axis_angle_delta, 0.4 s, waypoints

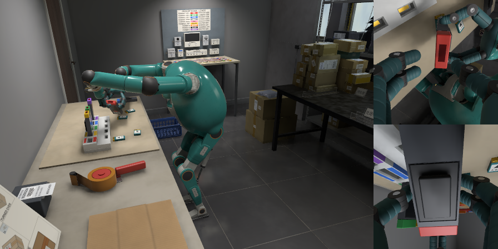R 501 82 130, 28 63 -73, -93 36 -5, 51, tips 0 -34 145, 12 34 146, -12 34 146. L 530 170 197, -30 -63 -71, -30 -65 70, 38, tips 0 28 146, 12 -27 147, -12 -27 147. Base. Camera 489 1697 637, -24 -89 -38, -96 28 -3

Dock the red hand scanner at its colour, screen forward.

right position: -0.5 1.6 -0.2; rotation: 0.62 0.43 -0.66 4.5; gripper: 3.7; thumb: 0.0 3.3 -1.1; index: 0.0 -2.7 -0.7; middle: 0.0 -2.7 -0.7
left position: 0.0 0.0 0.0; gripper: 3.7; thumb: 0.0 -0.1 0.0; index: 0.0 0.0 0.0; middle: 0.0 0.0 0.0
base: 0.0 0.0 0.0
